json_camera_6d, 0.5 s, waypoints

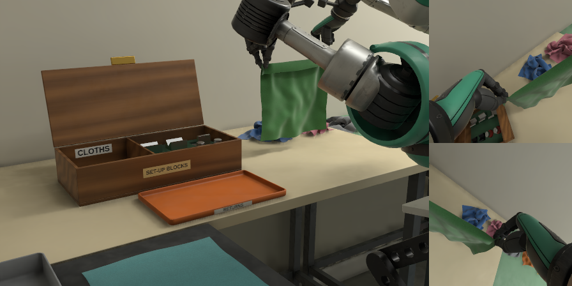R 334 -267 1503, 2 96 28, -52 -23 82, 0, tips 15 40 125, 25 50 125, 7 49 126, -10 43 56, -22 42 51. L 144 -231 1391, 2 96 28, 52 22 -82, 0, tips 14 -39 125, 24 -47 125, 6 -49 126, -10 -43 56, -22 -42 50. Base. Camera 434, -1 -96 -27
{"right": {"position": [0.334, -0.267, 1.503], "rotation": [-0.852, 0.157, -0.499, -0.523, -0.226, 0.822], "gripper": 0.000, "thumb": [0.015, 0.040, 0.125], "index": [0.025, 0.050, 0.125], "middle": [0.007, 0.049, 0.126], "ring": [-0.010, 0.043, 0.056], "little": [-0.022, 0.042, 0.051]}, "left": {"position": [0.144, -0.231, 1.391], "rotation": [0.851, -0.164, 0.499, 0.525, 0.223, -0.822], "gripper": 0.000, "thumb": [0.014, -0.039, 0.125], "index": [0.024, -0.047, 0.125], "middle": [0.006, -0.049, 0.126], "ring": [-0.010, -0.043, 0.056], "little": [-0.022, -0.042, 0.050]}, "base": [0.000, 0.000, 0.000]}

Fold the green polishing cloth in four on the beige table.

{"right": {"position": [0.320, -0.255, 1.529], "rotation": [-0.852, 0.158, -0.499, -0.523, -0.226, 0.821], "gripper": 0.000, "thumb": [0.022, 0.083, 0.099], "index": [0.018, 0.030, 0.115], "middle": [0.003, 0.027, 0.112], "ring": [-0.010, 0.042, 0.056], "little": [-0.021, 0.041, 0.051]}, "left": {"position": [0.130, -0.219, 1.417], "rotation": [0.851, -0.164, 0.499, 0.525, 0.223, -0.821], "gripper": 0.000, "thumb": [0.021, -0.084, 0.099], "index": [0.016, -0.027, 0.114], "middle": [0.003, -0.028, 0.112], "ring": [-0.010, -0.043, 0.056], "little": [-0.021, -0.042, 0.051]}, "base": [0.000, 0.000, 0.000]}
